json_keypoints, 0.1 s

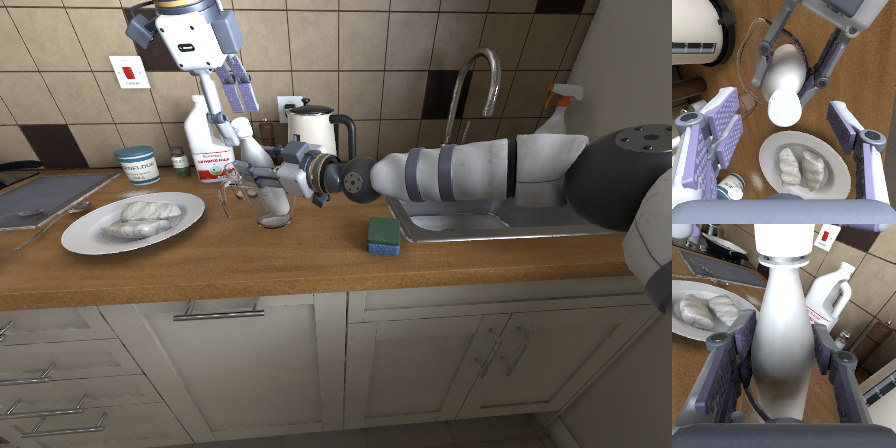R 585 110 163, 60 80 -5, 74 -53 41, 48. L 545 119 246, 41 -11 -91, -90 10 -42, 78. Camera 91 -7 322, 85 -6 -53, -7 -100 0
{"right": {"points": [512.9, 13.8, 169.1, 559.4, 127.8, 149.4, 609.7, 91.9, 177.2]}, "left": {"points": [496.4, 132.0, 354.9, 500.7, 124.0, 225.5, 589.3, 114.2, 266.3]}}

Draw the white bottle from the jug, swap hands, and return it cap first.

{"right": {"points": [512.6, 14.2, 169.1, 562.3, 125.9, 151.2, 606.2, 94.6, 175.4]}, "left": {"points": [480.8, 166.5, 374.0, 482.5, 139.5, 247.3, 572.2, 137.7, 286.7]}}
